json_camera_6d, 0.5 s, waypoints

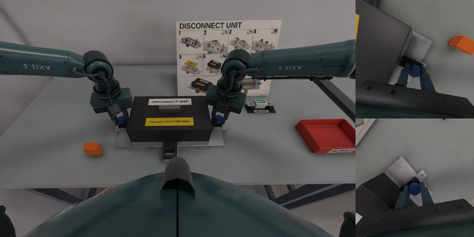R 145 2 531, 0 64 77, 91 32 -27, 26. L -198 6 528, 0 64 77, -97 18 -15, 26. Base. Head 0 50. Camera 459, 0 -64 -77
{"right": {"position": [0.145, 0.002, 0.531], "rotation": [0.418, -0.695, 0.585, 0.909, 0.319, -0.269], "gripper": 0.026}, "left": {"position": [-0.198, 0.006, 0.528], "rotation": [0.237, 0.743, -0.625, -0.971, 0.181, -0.153], "gripper": 0.026}, "base": [0.000, 0.000, 0.000], "head": [-0.001, 0.873]}

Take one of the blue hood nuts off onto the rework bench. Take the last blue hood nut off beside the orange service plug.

{"right": {"position": [0.146, 0.001, 0.532], "rotation": [-0.626, -0.596, 0.502, 0.780, -0.480, 0.402], "gripper": 0.017}, "left": {"position": [-0.198, 0.005, 0.529], "rotation": [0.974, 0.172, -0.146, -0.226, 0.746, -0.626], "gripper": 0.017}, "base": [0.000, 0.000, 0.000], "head": [-0.001, 0.872]}
